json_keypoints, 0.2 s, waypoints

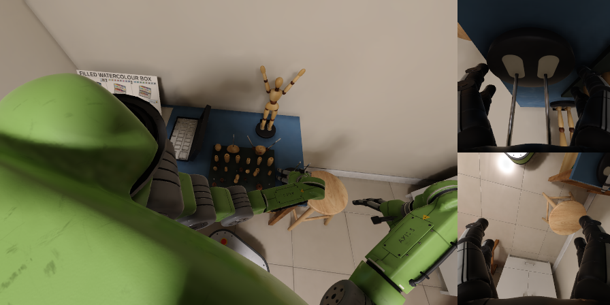R 441 -268 976, 0 0 -100, 70 71 0, 126, tips 18 -74 147, 18 74 147, -18 74 147, -18 -74 147. L 559 7 764, 48 29 -83, -51 86 0, 126, tips 18 70 146, 18 -73 146, -18 -69 147, -18 69 147. Base. Head 37 60. Camera 86 39 1604, 40 30 -87, 61 -80 0
{"right": {"points": [441.1, -268.0, 1096.1, 389.3, -320.2, 976.4, 492.0, -216.3, 975.8], "thumb": [18.4, -73.8, 146.7], "index": [18.4, 73.7, 146.7], "middle": [-18.4, 73.7, 146.7], "ring": [-18.4, -73.7, 146.7]}, "left": {"points": [500.9, -27.1, 863.0, 522.1, 70.4, 764.1, 596.0, -55.6, 763.6], "thumb": [18.3, 69.9, 146.5], "index": [18.4, -73.2, 146.3], "middle": [-18.4, -69.5, 147.0], "ring": [-18.4, 69.5, 147.0]}, "base": [0.0, 0.0, 0.000], "head": [0.651, 1.047]}

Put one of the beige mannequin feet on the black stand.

{"right": {"points": [441.1, -267.9, 1096.1, 389.3, -320.2, 976.5, 492.1, -216.3, 975.8], "index": [18.4, 73.6, 146.7], "middle": [-18.4, 73.6, 146.7]}, "left": {"points": [500.6, -26.1, 862.3, 522.3, 70.5, 763.4, 595.1, -53.8, 762.9], "thumb": [18.3, 70.0, 146.4], "index": [18.4, -70.7, 146.2], "middle": [-18.4, -69.6, 146.9], "ring": [-18.4, 69.6, 146.9]}}
